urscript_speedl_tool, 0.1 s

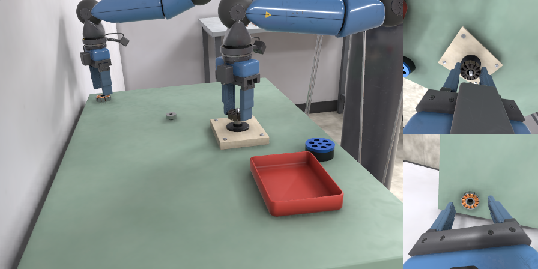R -326 335 1154, 0 100 0, 54 0 -84, 76. L 65 318 839, 0 100 0, -61 -1 79, 46. Base. Camera 376, -2 40 91, 100 6 0

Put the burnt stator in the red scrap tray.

speedl(in_tool([0.000, 0.000, 0.000, 0.00, 0.00, 0.00]), a=5) # right
rq_move(49) # right
speedl(in_tool([0.012, -0.016, -0.111, 0.00, 0.00, 0.00]), a=5) # left
rq_move(156) # left
set_base([0.000, 0.000, 0.00])
